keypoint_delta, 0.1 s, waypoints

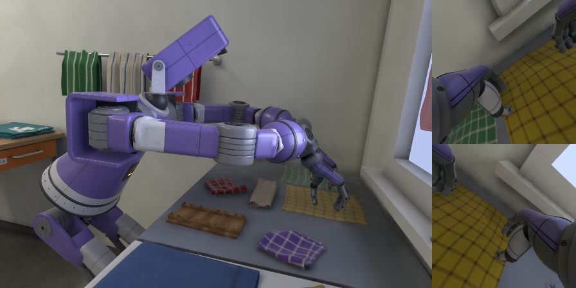R 364 341 808, 0 100 0, 96 0 -28, 45, tips 15 17 124, 21 77 125, 4 77 125, -13 78 121. L 417 340 982, 0 100 0, -96 0 28, 40, tips 16 -21 124, 21 -75 125, 4 -77 125, -12 -77 122. Base. Camera 1157, 1 21 98, 100 -6 0

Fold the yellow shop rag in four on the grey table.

R500510500496500501504500499t500500500r500500500 L500512500496500502504500498t499504501i500498500m500500501r500500500 B500500500
